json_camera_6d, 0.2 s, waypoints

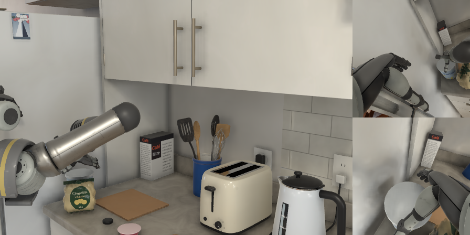R -396 212 1500, -38 78 50, 68 -13 72, 81, tips 13 -31 89, 18 110 90, 3 111 91, -10 111 87, -26 105 70. L -568 7 1283, 17 92 34, -15 37 -92, 81, tips 13 10 103, 18 -89 104, 3 -90 105, -11 -90 102, -24 -88 86. Camera 596, 0 -99 -17
{"right": {"position": [-0.396, 0.212, 1.500], "rotation": [-0.628, -0.609, 0.484, 0.681, -0.129, 0.721], "gripper": 0.081, "thumb": [0.013, -0.031, 0.089], "index": [0.018, 0.110, 0.090], "middle": [0.003, 0.111, 0.091], "ring": [-0.010, 0.111, 0.087], "little": [-0.026, 0.105, 0.070]}, "left": {"position": [-0.568, 0.007, 1.283], "rotation": [0.972, -0.107, -0.207, -0.154, 0.370, -0.916], "gripper": 0.081, "thumb": [0.013, 0.010, 0.103], "index": [0.018, -0.089, 0.104], "middle": [0.003, -0.090, 0.105], "ring": [-0.011, -0.090, 0.102], "little": [-0.024, -0.088, 0.086]}}

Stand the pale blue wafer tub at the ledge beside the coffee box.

{"right": {"position": [-0.395, 0.233, 1.504], "rotation": [-0.628, -0.610, 0.483, 0.681, -0.130, 0.721], "gripper": 0.081, "thumb": [0.012, -0.032, 0.089], "index": [0.018, 0.110, 0.090], "middle": [0.003, 0.111, 0.091], "ring": [-0.010, 0.111, 0.087], "little": [-0.026, 0.105, 0.070]}, "left": {"position": [-0.568, 0.007, 1.283], "rotation": [0.975, -0.103, -0.195, -0.146, 0.363, -0.920], "gripper": 0.081, "thumb": [0.013, 0.010, 0.103], "index": [0.018, -0.089, 0.104], "middle": [0.003, -0.090, 0.105], "ring": [-0.011, -0.090, 0.102], "little": [-0.024, -0.088, 0.086]}}
